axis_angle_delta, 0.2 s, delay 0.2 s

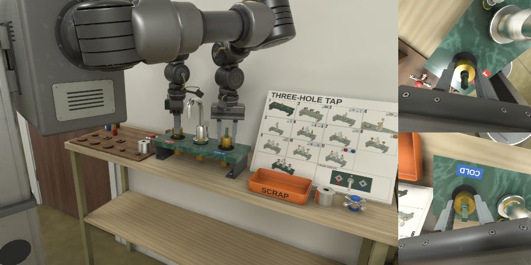R 532 -103 108, 0 0 -100, -69 73 0, 38. L 464 89 108, 0 0 -100, -65 -76 0, 38. Base. Camera -148 -742 434, 62 72 -31, 76 -65 1

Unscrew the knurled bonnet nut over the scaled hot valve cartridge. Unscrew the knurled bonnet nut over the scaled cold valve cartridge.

right position: 0.0 0.0 0.1; rotation: 0.00 0.01 1.00 7.2; gripper: 0.0
left position: 0.0 0.1 0.0; rotation: 0.00 0.00 1.00 7.2; gripper: 2.8
base: 0.0 0.0 0.0
